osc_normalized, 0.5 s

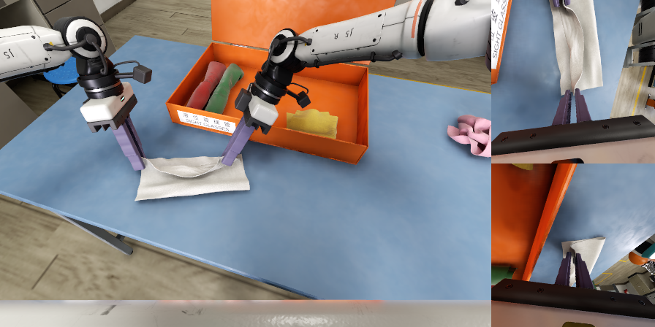R 466 41 25, -31 47 -82, -95 -8 31, 11. L 453 248 25, -30 -10 -95, -95 -9 31, 11. Base. Head 0 55. Camera 142 0 461, 57 0 -82, 0 -100 0

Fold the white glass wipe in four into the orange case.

[0.042, -0.007, 0.051, 0.002, -0.039, 0.000, 0.63, 0.045, 0.000, 0.051, 0.000, -0.028, 0.000, 0.63, 0.000, 0.000, 0.000, 0.000, 0.000]
